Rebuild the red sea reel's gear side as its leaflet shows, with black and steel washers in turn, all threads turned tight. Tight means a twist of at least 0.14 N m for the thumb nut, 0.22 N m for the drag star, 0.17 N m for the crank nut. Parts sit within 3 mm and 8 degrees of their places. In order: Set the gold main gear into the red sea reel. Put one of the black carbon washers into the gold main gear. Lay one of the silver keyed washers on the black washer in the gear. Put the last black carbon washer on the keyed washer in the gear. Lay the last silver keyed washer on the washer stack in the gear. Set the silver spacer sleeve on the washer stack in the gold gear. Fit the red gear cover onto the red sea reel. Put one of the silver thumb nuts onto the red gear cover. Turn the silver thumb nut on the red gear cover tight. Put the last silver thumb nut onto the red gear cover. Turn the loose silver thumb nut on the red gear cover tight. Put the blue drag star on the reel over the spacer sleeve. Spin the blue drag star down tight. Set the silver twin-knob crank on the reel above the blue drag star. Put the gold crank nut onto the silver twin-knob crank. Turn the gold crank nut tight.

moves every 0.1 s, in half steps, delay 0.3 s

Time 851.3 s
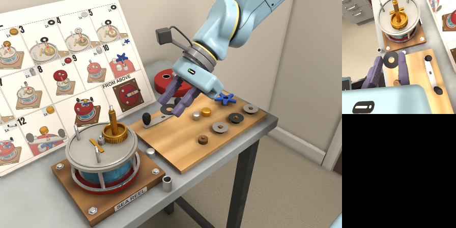C536 R490578371436562454442500581035e585496395

R444484478
R468504489
R488510498
R496504499
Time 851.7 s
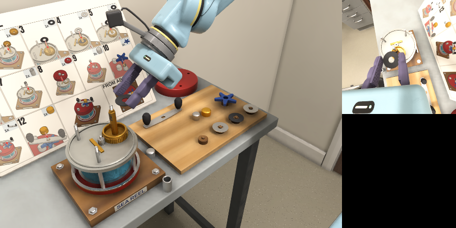C536 R472568364436562455442500582035e573493386

hold
hold
hold
hold
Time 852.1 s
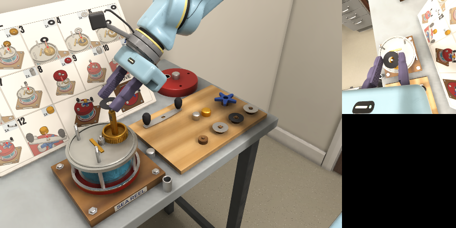C536 R469570363436562455443500582035e571494387

hold
R502506500
R502510500
R500512500
R498510500
R500510500
R500510500
